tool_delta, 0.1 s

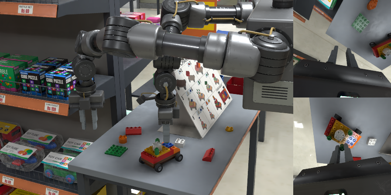R 41 684 1310, 0 100 0, 7 0 100, 14. L -220 636 1326, 0 100 0, 100 0 -6, 26. Base. Camera 788, -1 38 93, 100 4 0

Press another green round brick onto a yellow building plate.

R499501516500500500486 L500500500 B500500500
